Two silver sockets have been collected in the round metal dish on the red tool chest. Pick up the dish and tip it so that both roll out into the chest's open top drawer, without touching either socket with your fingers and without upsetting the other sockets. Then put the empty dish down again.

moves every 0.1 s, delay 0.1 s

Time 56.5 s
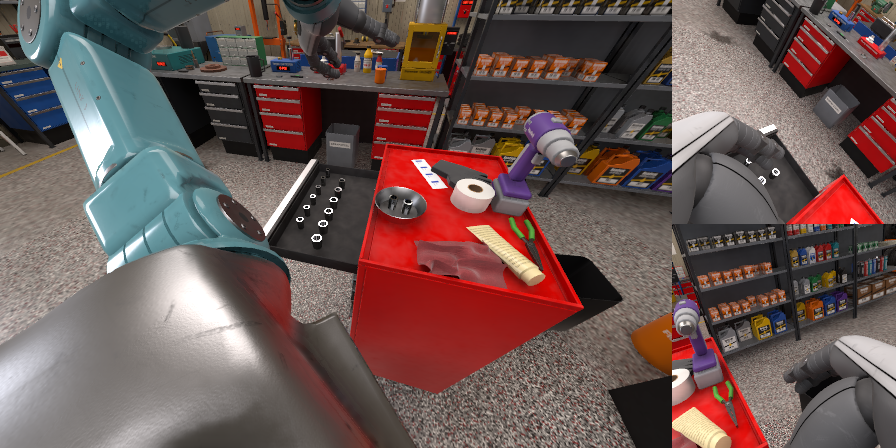C544 R604552266466564569588497547096t515488623i521606624m504606625e598568163 L508513362573545552568463436096t515512623i521394624m504394625e426507335

hold
R500498500 L500498500
R500494500e500491497 L499494500e498492497
R499488500e499482495 L499488499e496484495
R499482499e498477494 L499483499e495477494
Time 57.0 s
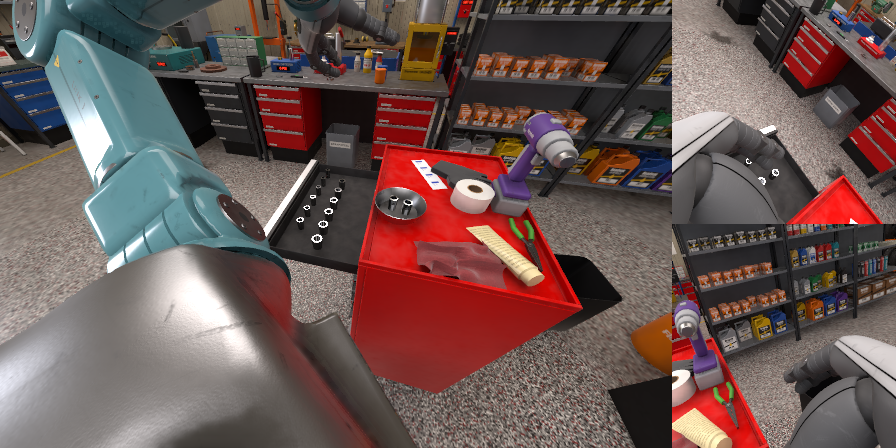C544 R604551266466564569588497547096t515488623i521606624m504606625e599568163 L508513362573545552568463436096t515512623i521394624m504394625e426507335

R499479499e498475496 L499479499e496473493
R500475500e499472498 L500475500e496471492
R501475500e499473498 L500475500e497472493
R500478500e498476498 L500478500e497475495
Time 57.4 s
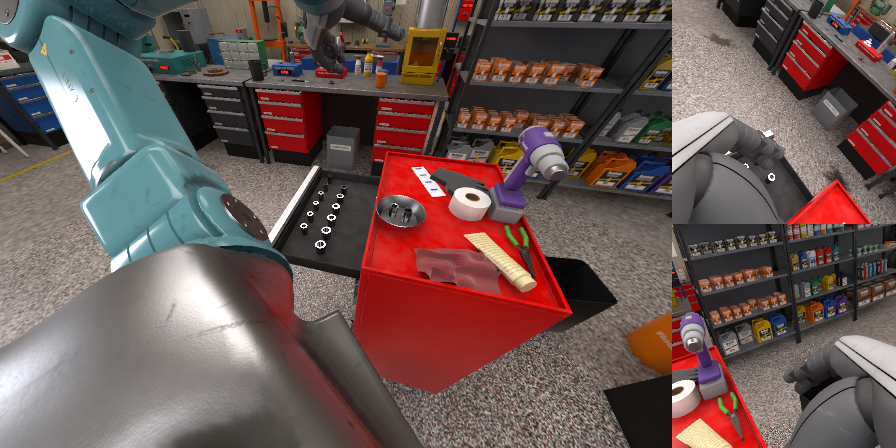C544 R606550267466564569588497547096t515488623i521606624m504606625e600565163 L510511363573545552568463436096t515512623i521394624m504394625e426504333

R500480500e497478498 L500480500e498476496
R500481500e497479497 L500482500e498477497
R500481500e497478498 L500481500e498477497
R500480500e498477498 L500479500e498476496
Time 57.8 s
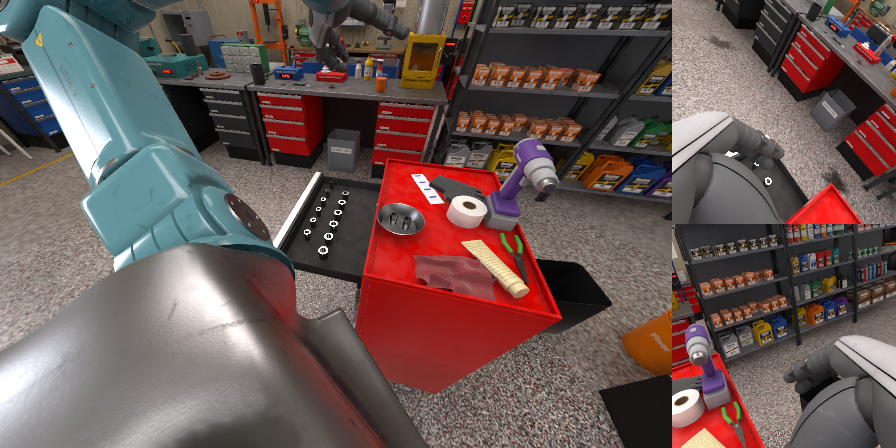C544 R608550268466564569588497547096t515488623i521606624m504606625e601563163 L511511364573545552568463436096t515512623i521394624m504394625e427501332

R500480500e498478498 L500479500e498476497
R501480500e498478498 L501480500e499476497
R501481500e498479498 L501481500e499477498
R500480500e498478499 L500481500e498477498
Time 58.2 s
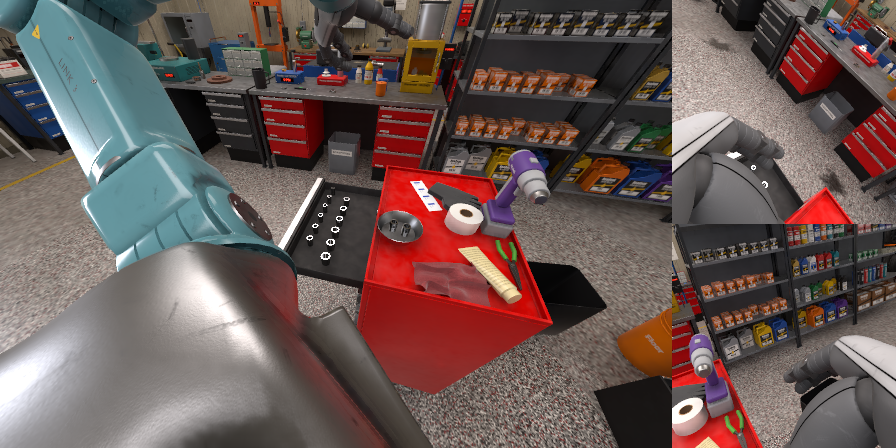C544 R609550269466564569588497547096t515488623i521606624m504606625e602563163 L513511365573545552568463436096t515512623i521394624m504394625e428501332

R499480500e498478498 L500480500e498476498
R500479500e498477499 L500479500e499475497
R501479500e499477499 L500479501e499476497
R500480501e499477499 L501479501e499477497
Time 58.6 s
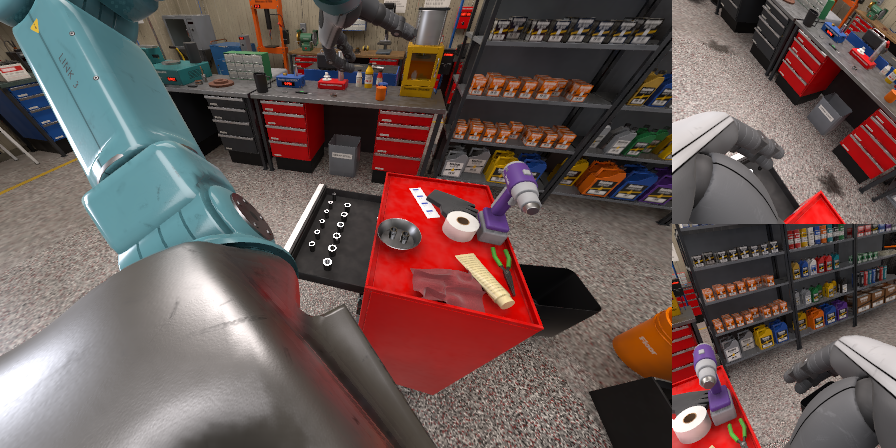C544 R611550270466564569588497547096t515488623i521606624m504606625e602561164 L515512365573545552568463436096t515512623i521394624m504394625e429498331

R500481500e499479498 L501481500e499478498
R500481500e499479498 L500482500e499478498
R500483500e498479498 L500482500e499478498
R500486500e498481497 L500485500e499479499
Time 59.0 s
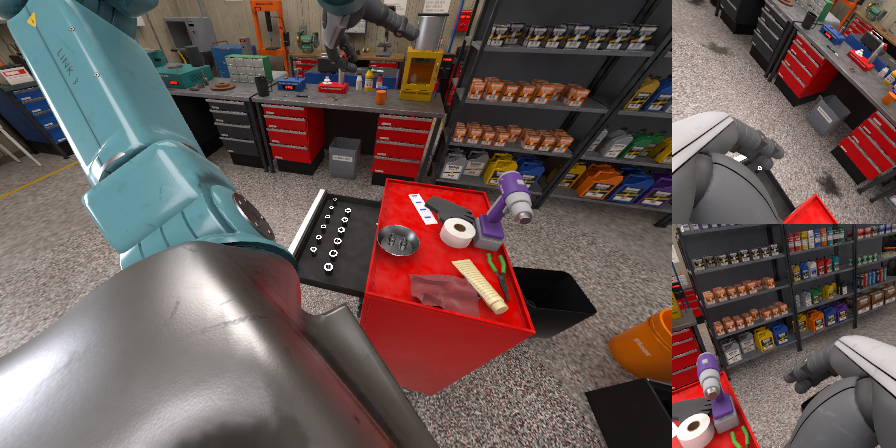C544 R612550270466564569588497547096t515488623i521606624m504606625e603561164 L516512366573545552568463436096t515512623i521394624m504394625e430498331

R501491500e498486497 L500491500e499485499
L500496500
hold
hold
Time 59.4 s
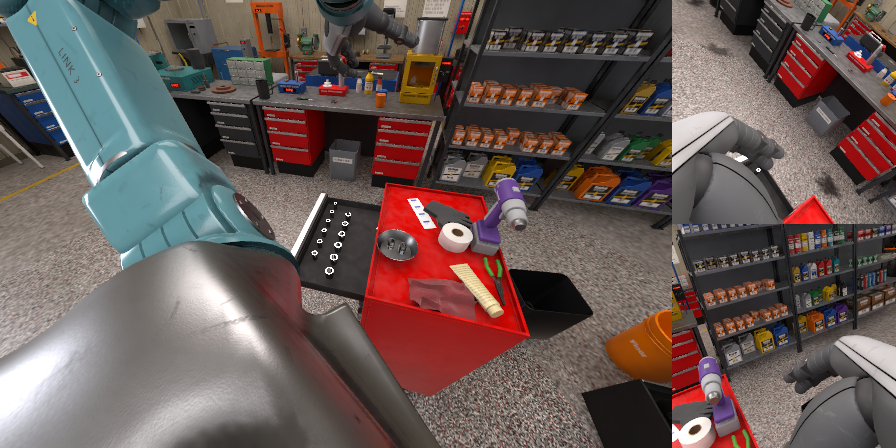C544 R612553271466564569588497547096t515488623i521606624m504606625e603561163 L516514366573545552568463436096t515512623i521394624m504394625e430497331

hold
hold
R499499500 L501504501496499499500t500498501i500502501m500503500
L503509503491497497500t500492501i500508501m500508500
L505517504484494495500t500489501i500511501m500512500
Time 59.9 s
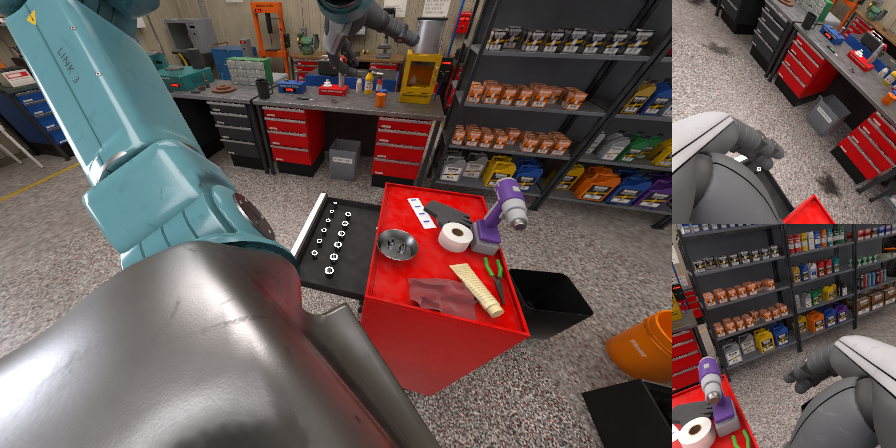C544 R612552271466564569588497547096t515488623i521606624m504606625e603561163 L516514366573545551568463437096t515512623i521394624m504394625e430497331

L507524505478491494500t500488500i500513500m500512500
L508527504474488493500t500488500i500511500m500512500
L509528503473487492500t500488500i500511500m500512500
L509528501473486492500t500486500i500512500m500512500
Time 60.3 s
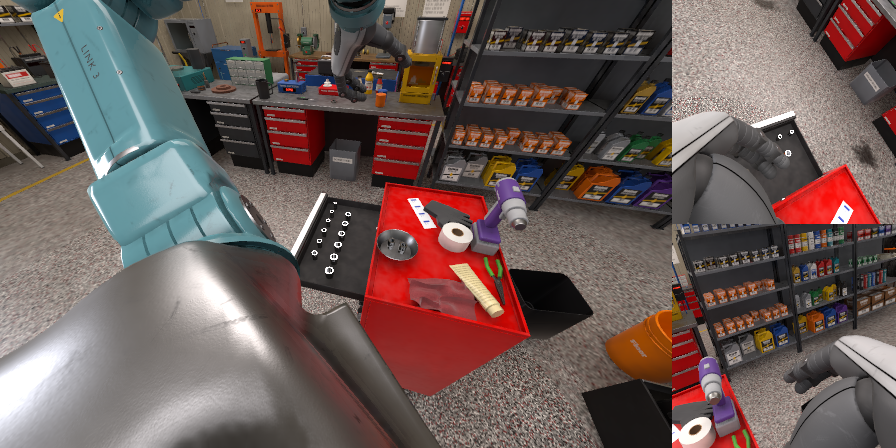C544 R612552271466564569588497547096t515488623i521606624m504606625e603561163 L518522368571553546570443457077t515499624i521408625m504407625e434497334

L508527500473486493500t500487500i500511500m500512500
L509526499473485493500t500489500i500512500m500512500
L509527498474484493500t500491500i500512500m500512500
L509527498475483494500t500491500i500513500m500512500
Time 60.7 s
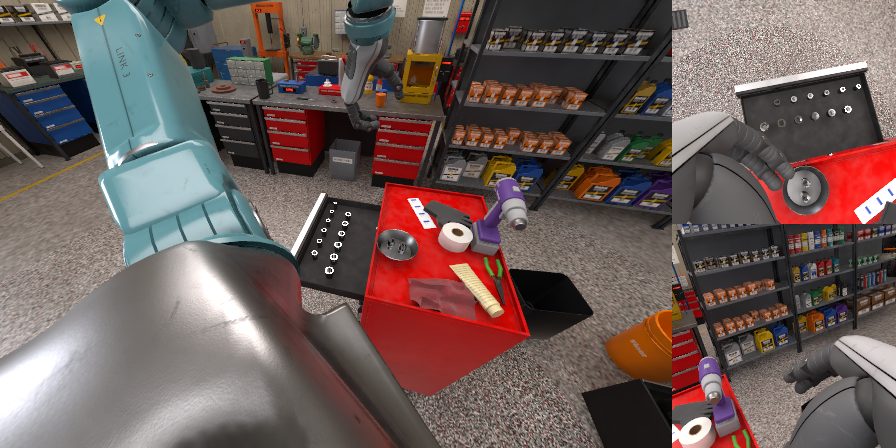C544 R612552271466564569588497547096t515488623i521606624m504606625e603561163 L523536368569563537566425504044t515483624i521424626m504424625e439500340

L509527498475483495500t500491500i500506500m500510500
L509527498475482495500t500491500i500506500m500505500
L508528497476481495500t500498499i500504499
L508529497477480496500t501489497i500511497m500505498
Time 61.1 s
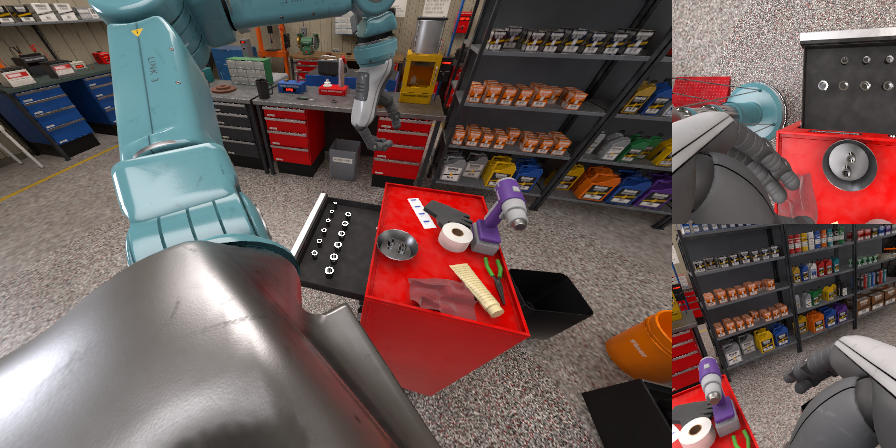C544 R612552271466564569588497547096t515488623i521606624m504606625e603561163 L527548367566569530552430548022t515472624i521435626m504436625e443504345

L508529498477480497500t500498500i500501500m500501500
L509529498477480497500t500492498i500504499m500503499
L509530498477479497500t499504502i500496502m500499501
L508531498478478497500t499502501i500497501
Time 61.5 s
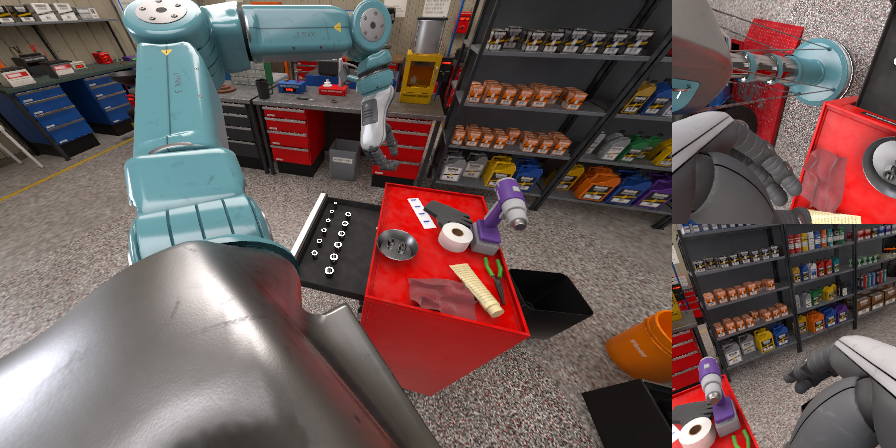C544 R612552271466564569588497547096t515488623i521606624m504606625e603561163 L530561365561575524529451582012t516466623i521441625m504438625e445511349

L507532498479478497500
L507532499479477497500
L508532499479477497500
L508532499480477497500
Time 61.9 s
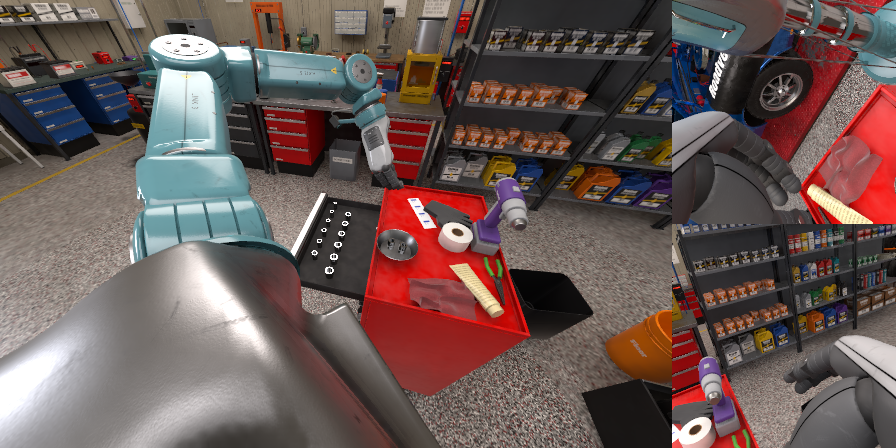C544 R612552271466564569588497547096t515488623i521606624m504606625e603561163 L533575364557580518496480598015t515468624i521438626m504438625e444521352

L508532499481476497500
L508532499481475497500
L508532499482475497500
L508531500483475496500
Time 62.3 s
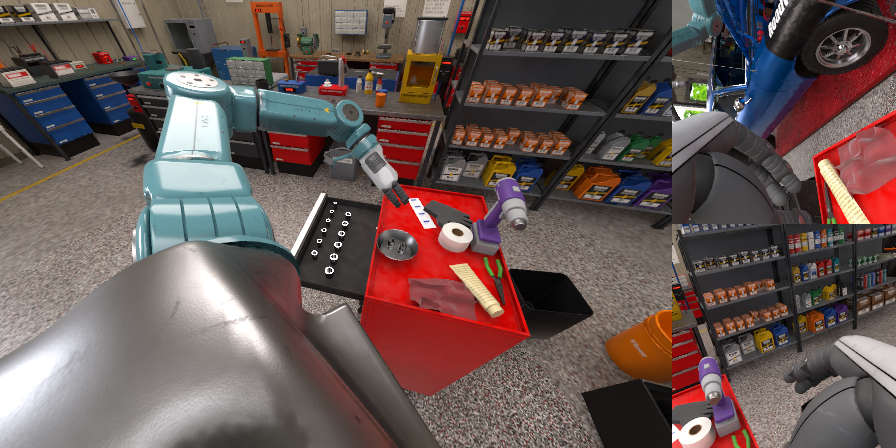C544 R612552271466564569588497547096t515488623i521606624m504606625e603561163 L537589364555582515461510591015t515468624i521438626m504438625e441532353

L508530501484474495500
L508529501485474495500e490528494
L507528502485473495500
L507526502486473495500
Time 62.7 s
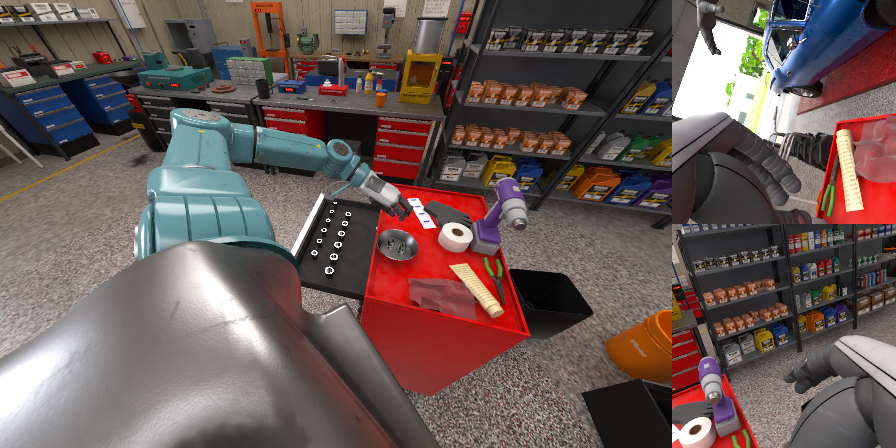C544 R612552271466564569588497547096t515488623i521606624m504606625e603561163 L540602364554583515431533565015t515468624i521438626m504438625e437545351

L506525502487472495500
L504523502488472496500
L502523501488471496500
L500522500488471497500
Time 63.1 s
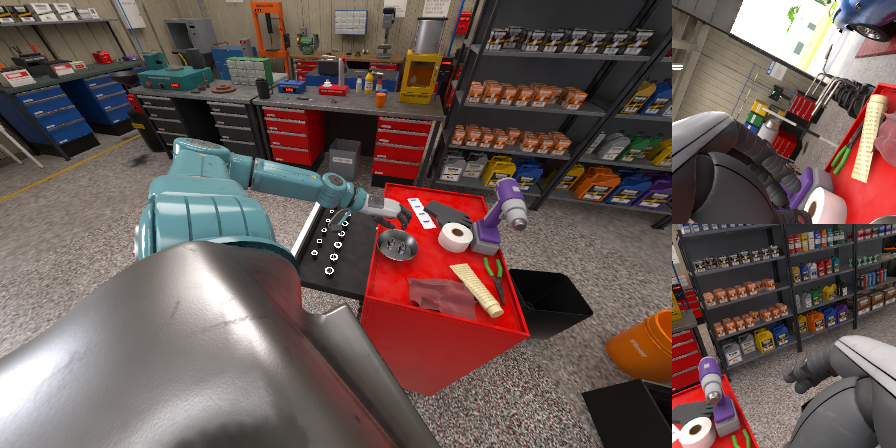C544 R612552271466564569588497547096t515488623i521606624m504606625e603561163 L542613365552583521415548524015t515468624i521438626m504438625e434556347

L498521499488471498500
L496520496489471499500
L493520493489471500500
L491519491489474501500e501526485
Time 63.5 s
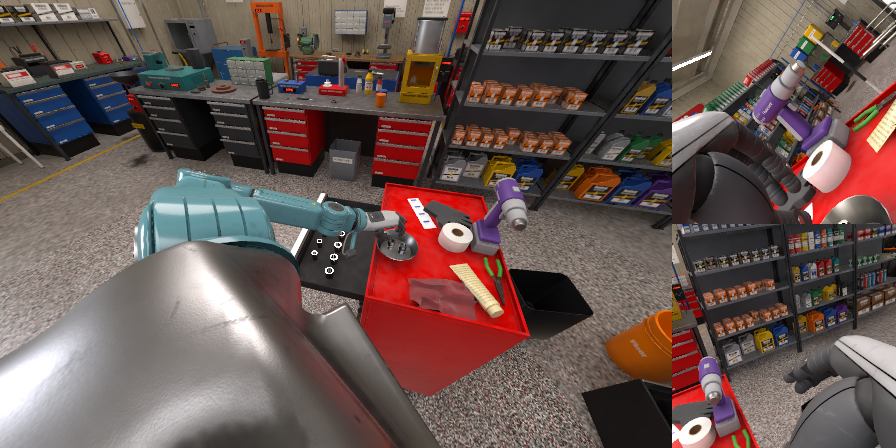C544 R612552271466564569588497547096t515488623i521606624m504606625e603561163 L541623364545585527417551478015t515468624i521438626m504438625e432569341

L491516490490478502500e503522488
L493511492493485502500
L495507494496491502500
hold
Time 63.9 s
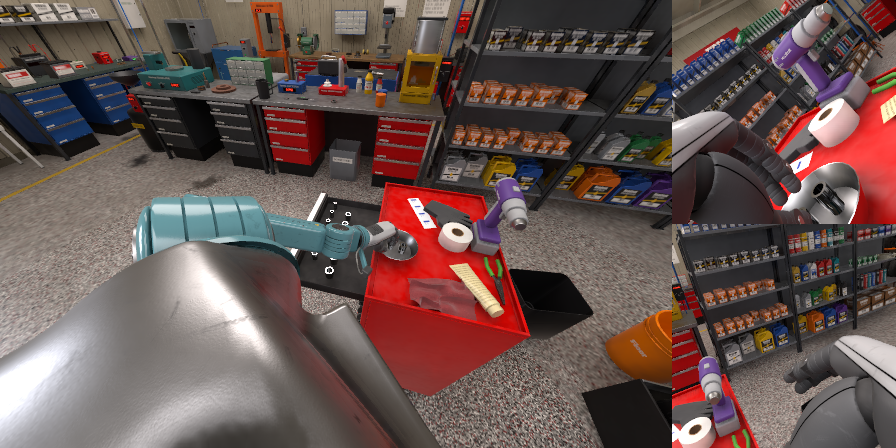C544 R612552271466564569588497547096t515488623i521606624m504606625e603560163 L537630360534590527428544446015t515468624i521438626m504438625e432579335

hold
L500500500500499500500
hold
L500500500500500500500
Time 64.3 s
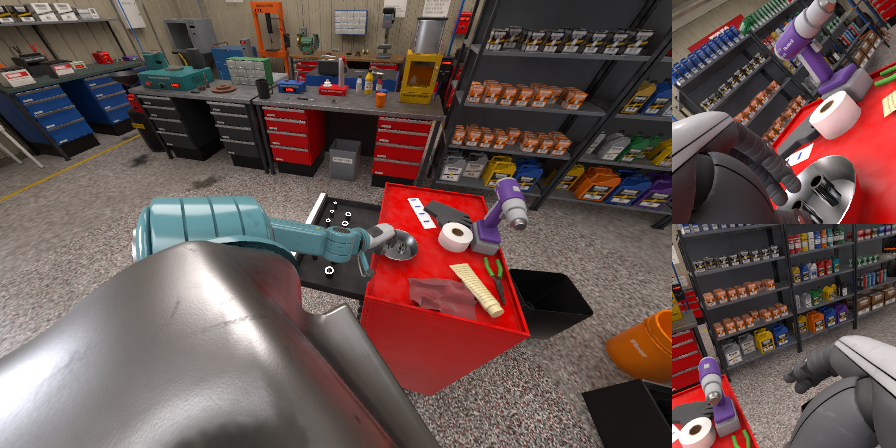C544 R612552271466564569588497547096t515488623i521606624m504606625e603560163 L537630360533591527430542443015t515468624i521438626m504438625e433580334

L500500501
L499505503
L498510506
L497517509
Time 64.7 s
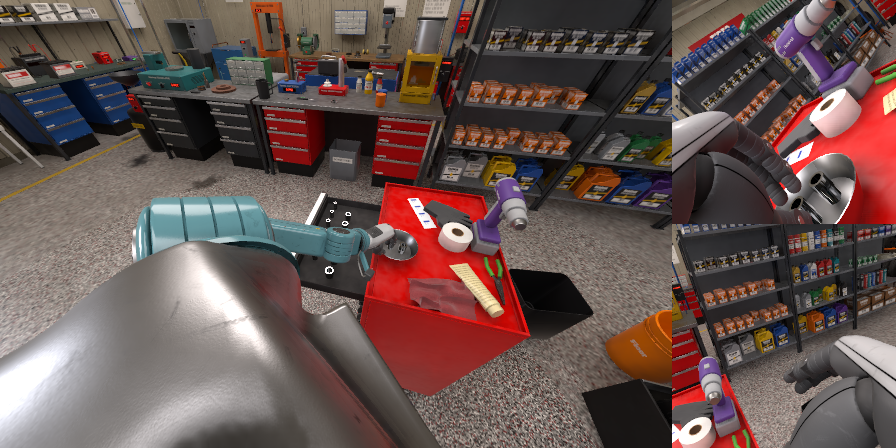C544 R612552271466564569588497547096t515488623i521606624m504606625e603560163 L537632360532591527430542442015t515468624i521438626m504438625e433581334

L498521510
L501521509500501500500
L503519507
L504517505
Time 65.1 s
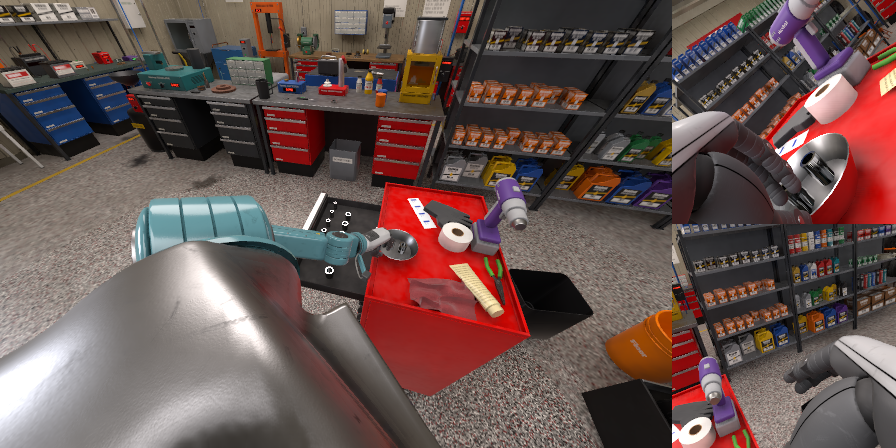C544 R612552271466564569588497547096t515488623i521606624m504606625e603560163 L536639364533591527430542443015t515468624i521438626m504438625e434584331

L505514504t500497500i500504500m500503500
L504511503i500503499m500501499
L504509503t501491498i500507498m500503499
L503508503t500499500i500501500m500501500
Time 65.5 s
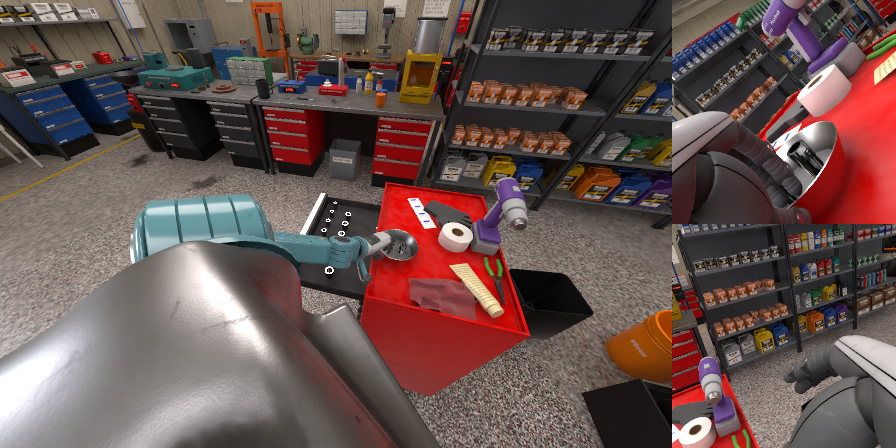C544 R612552271466564569588497547096t515488623i521606624m504606625e603560163 L538645366533591527430542443011t515467624i521440625m504440625e436589329

L503507503t501494498i500504499m500502500
L503505502t501488496i499508498m500504499
L502504501t502483493i499512495m500506497
L501503501t501489496i499507497m500504498
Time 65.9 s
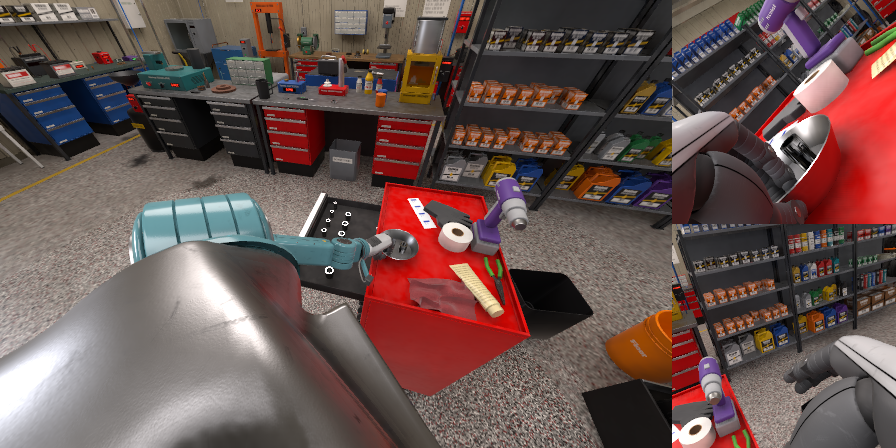C544 R612552271466564569588497547096t515488623i521606624m504606625e603560163 L539649367533591527430542443000t516459622i521446624m504442625e439591328

Lt501493498i500505498
Lt501492497
Lt501489496i500507498m500504499
Lt502487495i500509497m500505499
Lm500505498
Lt502486495i499510496m500506498
Lt501485494
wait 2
L499498500501500499500
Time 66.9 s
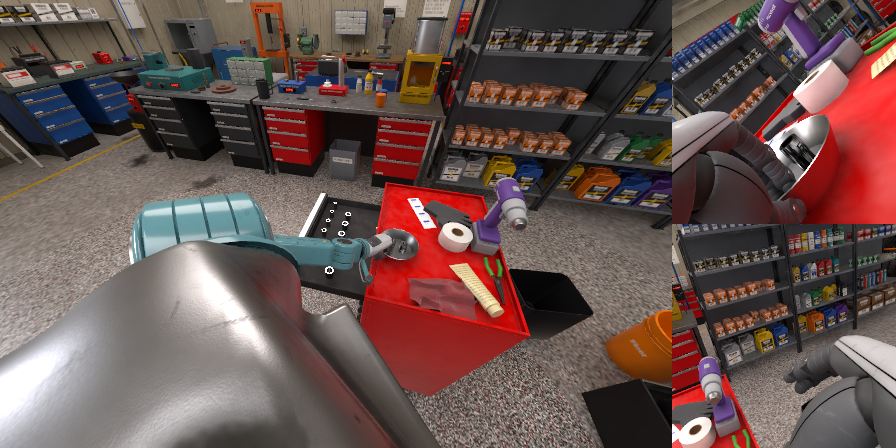C544 R612552271466564569588497547096t515488623i521606624m504606625e603560163 L540649367533590527430543443000t515459622i520447624m504443625e439591328

L499493500502499497500
L499485500504499494500e493502491
L499479499506500492500
L498478499508500491500t502485494i500510496m501507497
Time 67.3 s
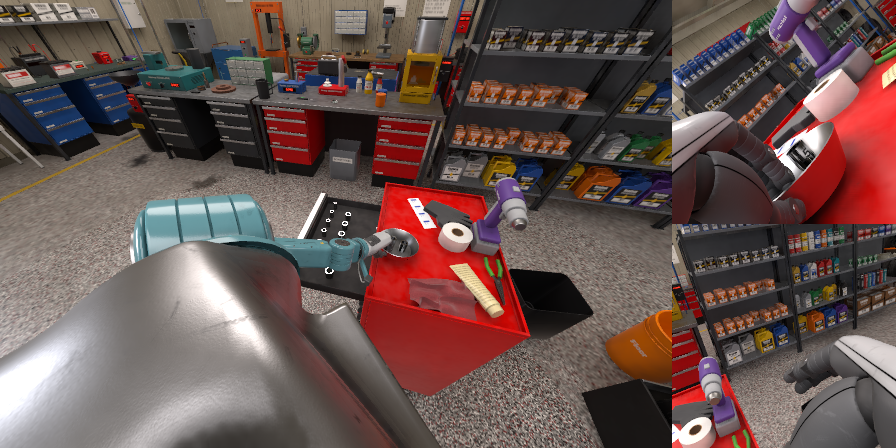C544 R612552271466564569588497547096t515488623i521606624m504606625e603561163 L539644367538587531433549445000t515459622i520446624m503443625e437592326

R500500500 L496479499508500490500
L496481499508499489500
L495483500509499490500i499513495
L496488500508500492500
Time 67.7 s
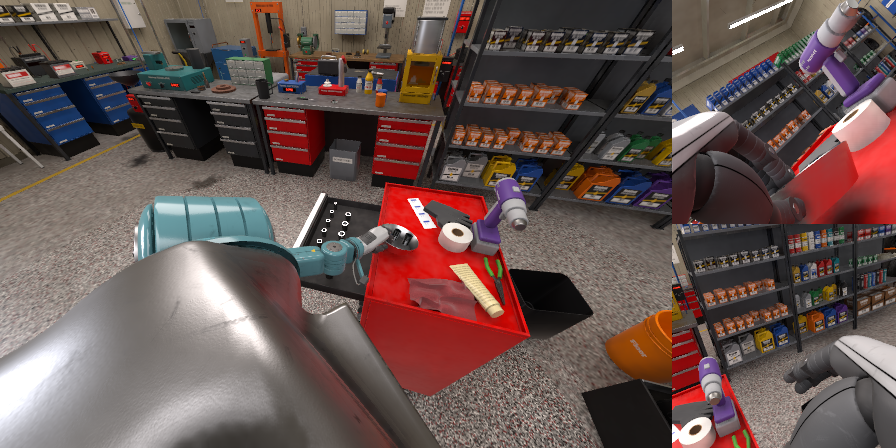C544 R612552271466564569588497547096t515488623i521606624m504606625e603561163 L539637367549578539440562450000t516458622i521445625m504443626e433597315

L496493500506500494500
hold
hold
hold
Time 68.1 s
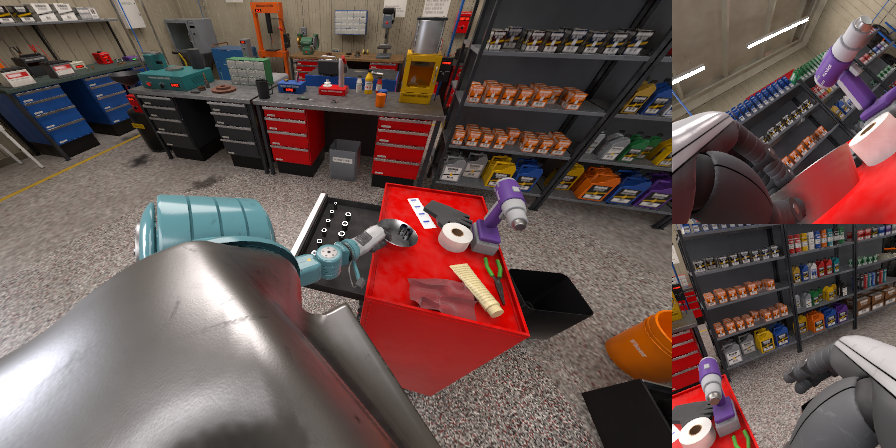C544 R612552271466564569588497547096t515488623i521606624m504606625e603561163 L537633368554571546446571455000t515458622i521445625m504443626e435603303

L500499500500500498500
hold
L500499499501500499500
hold
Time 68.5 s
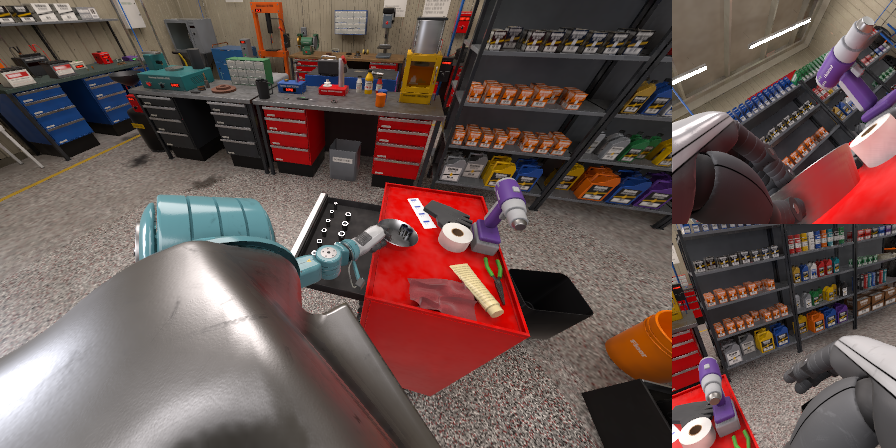C544 R612552271466564569588497547096t515488623i521606624m504606625e603561163 L537633368555570545446571455000t515458622i521445625m504443626e435604301

Lt502487495i499513494m500508496
L499498501
L494496502501501502500
L486494505501502504500
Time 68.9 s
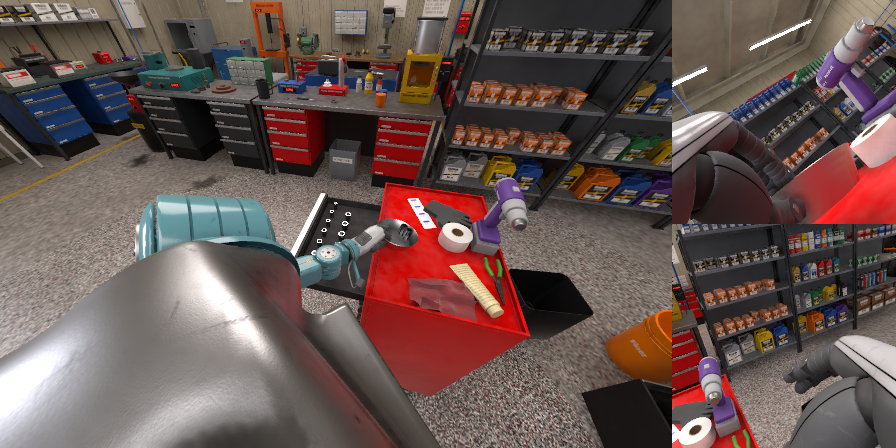C544 R612552271466564569588497547096t515488623i521606624m504606625e603561163 L537633368555570546446572456000t515458622i521445625m504443626e435604301

L474491510501504508500
L464488514502505512500
L461489515503507514500e465442541
L461491515502507515500e473440535
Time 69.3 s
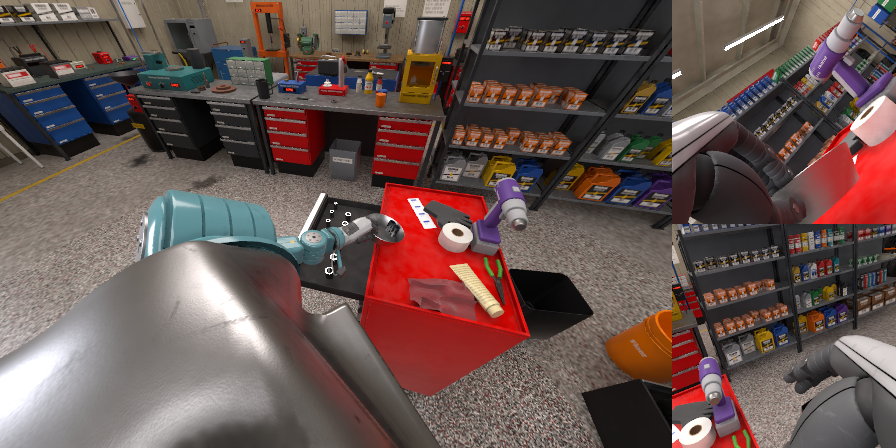C544 R612552271466564569588497547096t515488623i521606624m504606625e603560163 L524629372547577544433563461000t515459622i521446625m504443626e423590313

L464494516502507516500e481444528
L467498515503508517500e489450523
L471503514503508517500e496456522
L475507513503508516500e502463520
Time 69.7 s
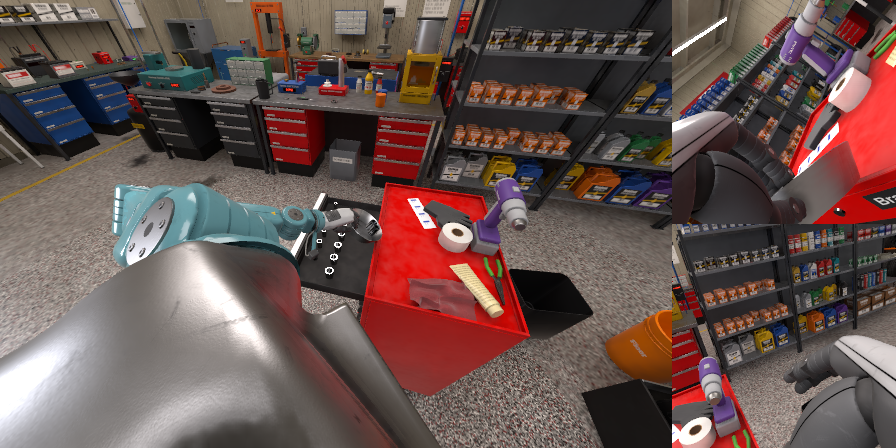C544 R612552271466564569588497547096t515488623i521606624m504606625e603561163 L509628378532585541416546472000t515459622i521446625m504443626e415566326

L480510511502507515500e504479513
L485512509502506514500e504490508
L488515507503506513500e507495509
L490521507503507514500e514493516
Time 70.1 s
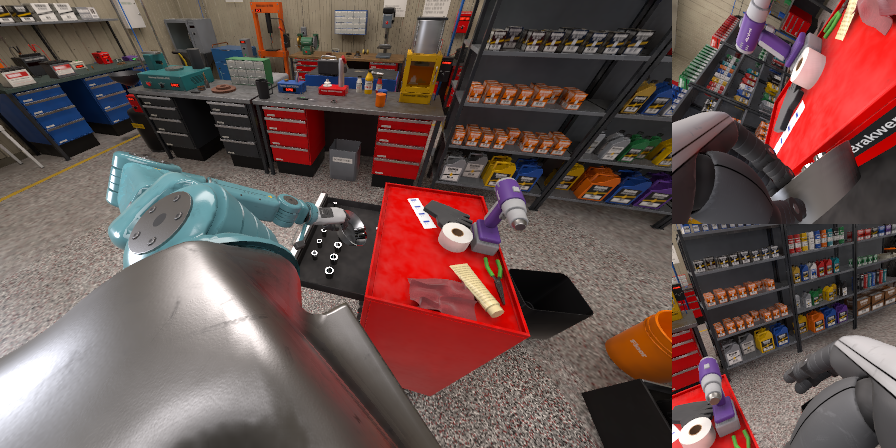C544 R612552271466564569588497547096t515488623i521606624m504606625e603561163 L500633383517589541405526482000t515458622i521446625m504443626e416555333

L493526507502507515500e520493521
L497528505502506514500e524496522
L499527504502505512500e524500519
L500524503501505510500m501509495e520503514
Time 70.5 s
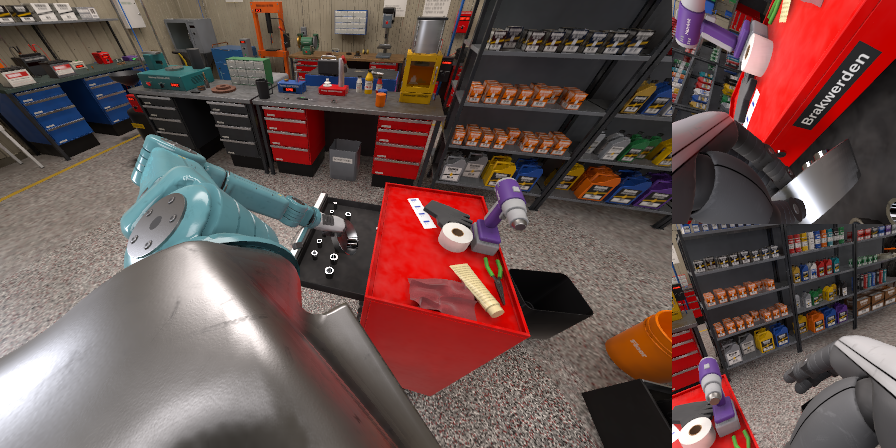C544 R612552271466564569588497547096t515488623i521606624m504606625e603561163 L497645385502590543401506492000t515458622i521446625m504442626e424552341

L502520502502504509500e519505512
L506513500503503510500e518503511
L509506500505502511500e515504508
L511501498506502512500e511508504
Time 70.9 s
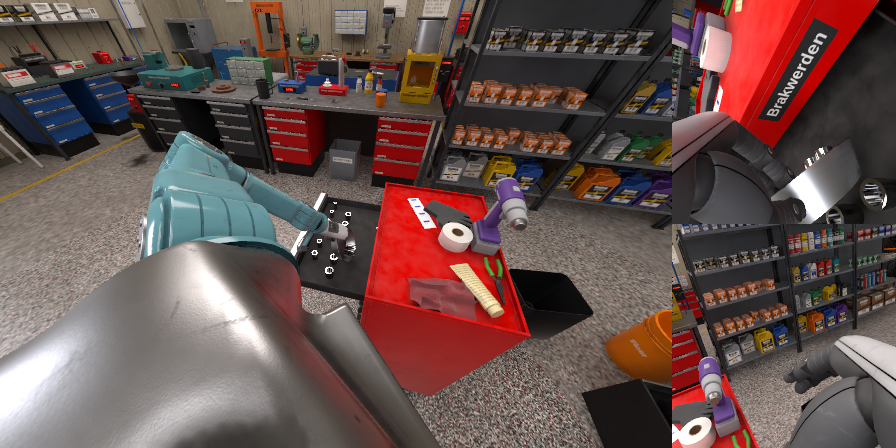C544 R612552271466564569588497547096t515488623i521606624m504606625e603560163 L498652386491588546400491497000t515458622i521446624m504442626e432554347

L512498497506502512500e509512502
L512497497506502513500
L511497497506502513500
L510497497506502512500
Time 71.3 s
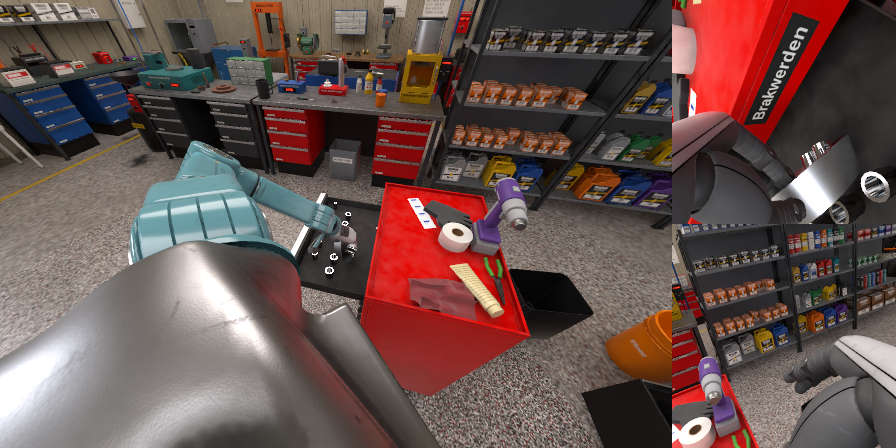C544 R612552271466564569588497547096t515488623i521606624m504606625e603560163 L502652386475580554404472498000t515459622i521447624m504442626e436558348

L510497496506501512500
L509496497507501512500
L508495497507502513500
L507495497506502513500
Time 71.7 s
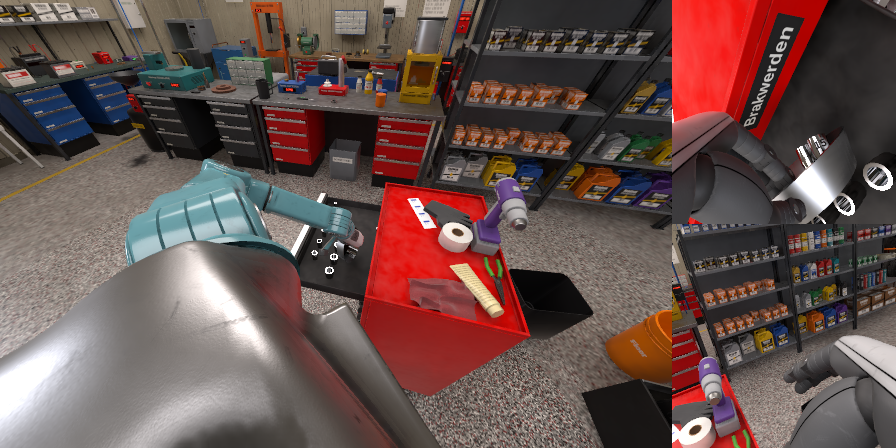C544 R612552271466564569588497547096t515488623i521606624m504606625e603560163 L505650385463569562411455497000t515459623i521447624m504442626e440566347

L506495496506501512500
L505495496507501512500
L505495496507502513500t502487495i499510495m500510494
L504494496506502513500
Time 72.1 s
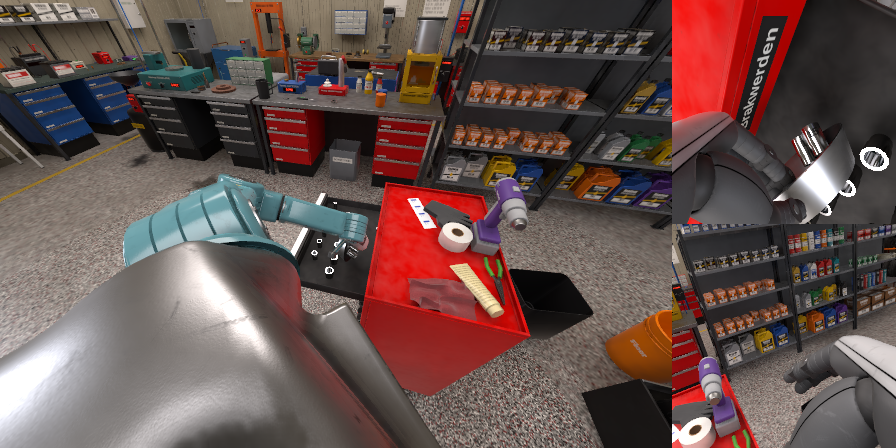C544 R612552271466564569588497547096t515488623i521606624m504606625e603560163 L507647384452555568421439494000t515459623i521447624m504443626e446574346

L503494496506501512500
L502494496506501512500t502486495i500510496m501507497
L502495496506501511500
L501496497504501508500
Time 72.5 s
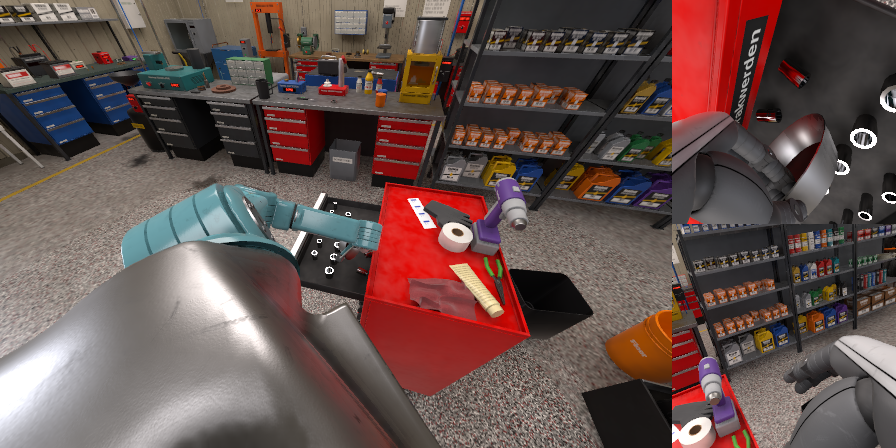C544 R612552271466564569588497547096t515488623i521606624m504606625e603560163 L508644382445540574433426490000t515460623i520447624m504445624e453579345

L500498498503501505500
hold
hold
hold
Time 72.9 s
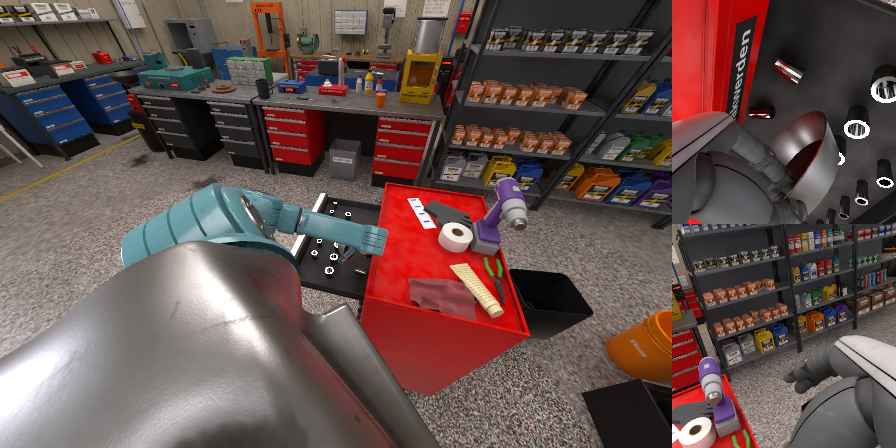C544 R612552271466564569588497547096t515488623i521606624m504606625e603560163 L508643382444533575438422488000t516460623i520448624m505444624e456581344

hold
L495492501499498495500
L490484502497497490500
L488476503496496484500
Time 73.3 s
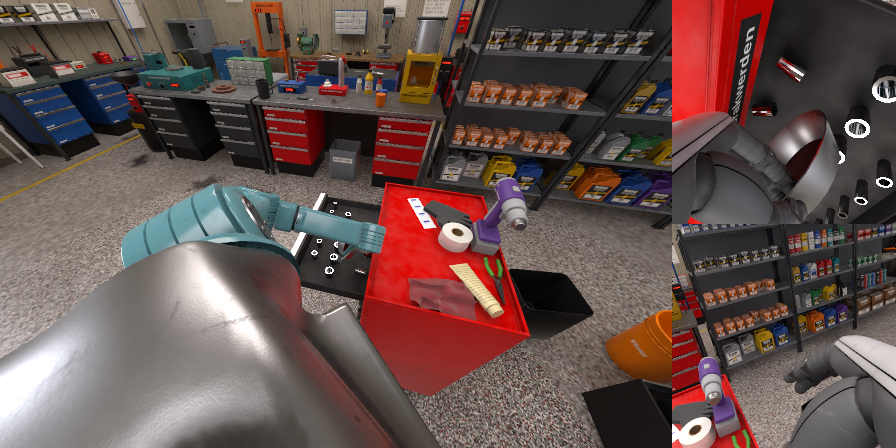C544 R612552271466564569588497547096t515488623i521606624m504606625e602560163 L507641382444537574434425488000t516460623i520448624m505444624e454580345

L489471502495494480500
L494471500495494478500
L500474498495494477500
L506478496495493477500
